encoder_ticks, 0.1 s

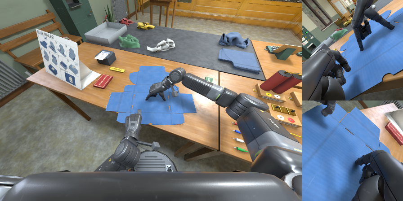R joints 63 29 -72 86 88 -61 -41, 468 -28 12, 1 0 -100, 3 100 0, 75, tips 15 -14 122, 16 107 123, 6 44 74, -10 40 66, -21 39 60. L joints -10 18 -51 138 -46 -73 48, 313 66 21, 44 0 -90, -90 1 -44, 36, tips 16 -12 111, 15 -82 113, 6 -44 75, -10 -40 67, -21 -39 60. Torso joints 289. Base. Head 0 53. Camera 84 -1 549, 57 0 -82, 0 -100 0
2770,2376,1226,3031,3046,1354,1582,75,15,-14,122,16,107,123,6,44,74,-10,40,66,-21,39,60,1934,2250,1473,3613,1520,1213,2599,36,16,-12,111,15,-82,113,6,-44,75,-10,-40,67,-21,-39,60,289,0,0,2048,2049,2647

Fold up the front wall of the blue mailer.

2756,2377,1222,3026,3045,1361,1575,60,22,-5,125,17,101,125,6,43,75,-10,40,66,-21,39,60,1930,2275,1492,3580,1533,1257,2635,36,15,-12,111,15,-82,113,6,-44,75,-10,-40,67,-21,-39,60,288,0,0,2048,2051,2646
